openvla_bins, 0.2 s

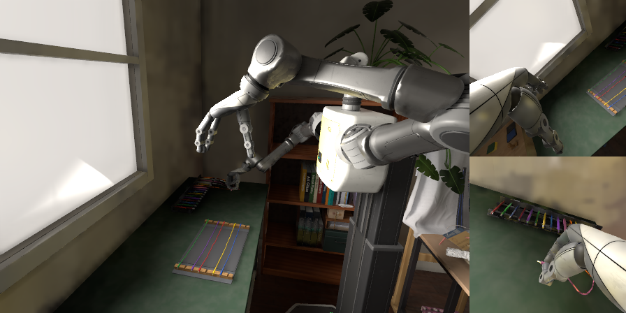R -16 198 1613, -13 99 2, -92 -13 38, 0, tips 18 43 122, 19 58 123, 7 48 69, -11 46 61. L -15 -18 650, -2 96 28, 93 12 -35, 104, tips 9 10 133, 25 -112 135, 6 -113 135, -11 -113 131. Base. Camera 718, 2 -96 -29

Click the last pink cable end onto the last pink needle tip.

120 123 147 127 174 140 0 128 129 128 128 127 128 128 128 128 128 128 128 128 128 128 128 128 128 255 128 128 128 128 128 128 128 128 128 128 128 128 128 128 128
